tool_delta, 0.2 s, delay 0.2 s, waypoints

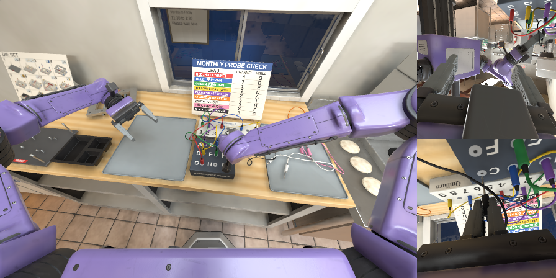R 93 467 370, 8 71 70, -99 0 11, 11. L -236 378 350, 74 37 -56, 64 -13 76, 94. Base. Head 0 52. Camera 595, 0 78 62, 100 0 0

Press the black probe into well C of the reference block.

R507500505500500500489 L501499500 B500500500 E500499
